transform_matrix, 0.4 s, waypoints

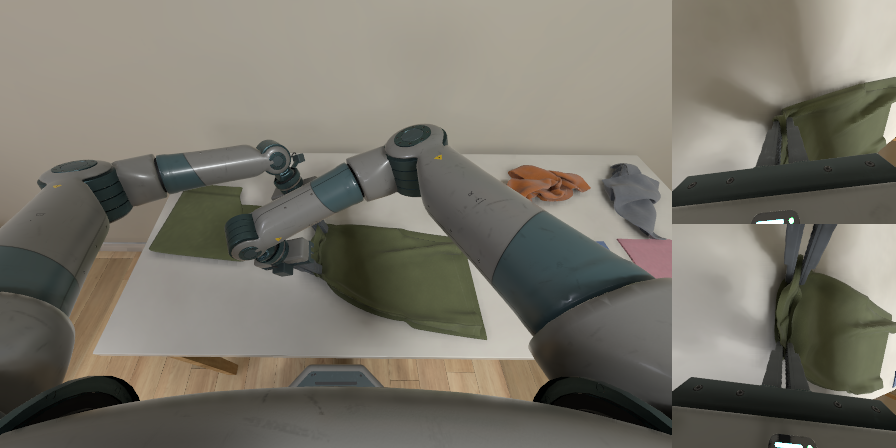R 430 57 841, 16 -44 -89, -6 -90 43, 6. L 562 45 840, -18 -41 -89, -6 -90 43, 11. Base. Head 0 55. Camera 127 2 1490, 57 0 -82, 0 -100 0
right matrix: 0.985 -0.061 0.161 0.430 0.015 -0.899 -0.437 0.057 0.172 0.433 -0.885 0.841; gripper: 0.006
left matrix: 0.981 -0.061 -0.184 0.562 -0.133 -0.902 -0.411 0.045 -0.140 0.428 -0.893 0.840; gripper: 0.011
base: 0.000 0.000 0.000
head: 0.002 0.960

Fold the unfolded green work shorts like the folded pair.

right matrix: 0.984 -0.064 0.169 0.428 0.003 -0.930 -0.369 0.032 0.180 0.363 -0.914 0.874; gripper: 0.000
left matrix: 0.982 -0.062 -0.179 0.562 -0.122 -0.930 -0.346 0.021 -0.145 0.362 -0.921 0.874; gripper: 0.006
